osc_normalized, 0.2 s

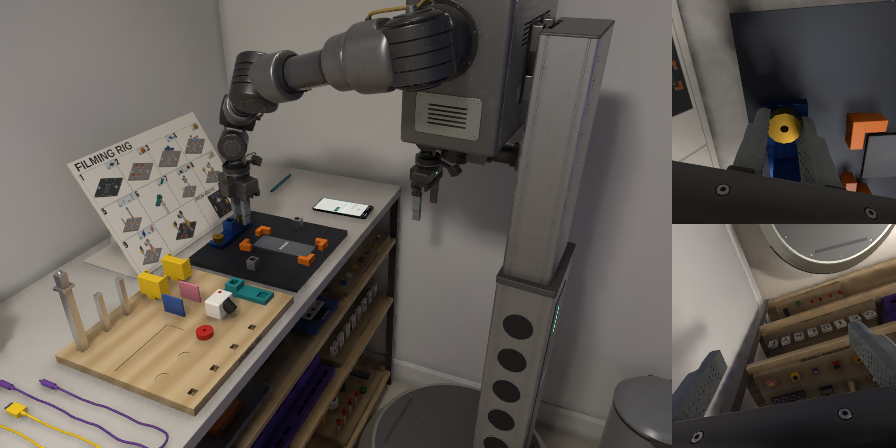R 226 -222 26, 0 0 -100, 0 100 0, 110. L 612 96 41, 0 0 -100, -98 19 0, 25. Base. Camera -258 1043 703, 46 -75 -48, -86 -51 -2

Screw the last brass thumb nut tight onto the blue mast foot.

[0.000, 0.000, 0.000, 0.000, 0.000, 0.000, -1.00, 0.000, 0.000, 0.000, 0.000, 0.000, 0.000, 0.27, 0.000, 0.000, 0.000]
